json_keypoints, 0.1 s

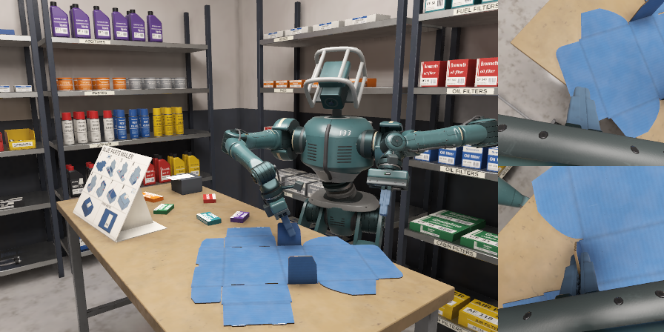R 503 9 849, -22 35 -91, 85 52 -1, 2. L 450 275 939, 50 2 -87, 0 -100 -2, 0. Base. Camera 1593 477 1303, -85 -48 -20, -49 87 -1
{"right": {"points": [529.7, -33.3, 958.6, 493.9, 2.7, 849.3, 512.8, 14.3, 849.1]}, "left": {"points": [390.0, 273.1, 1043.6, 449.7, 265.1, 939.3, 449.6, 285.1, 939.6]}, "base": [0.0, 0.0, 0.000]}

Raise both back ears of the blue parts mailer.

{"right": {"points": [522.5, -12.5, 957.7, 494.9, 29.5, 848.2, 513.5, 36.8, 848.2]}, "left": {"points": [390.1, 273.0, 1043.7, 449.7, 265.0, 939.4, 449.7, 285.0, 939.8]}, "base": [0.0, -0.1, 0.000]}
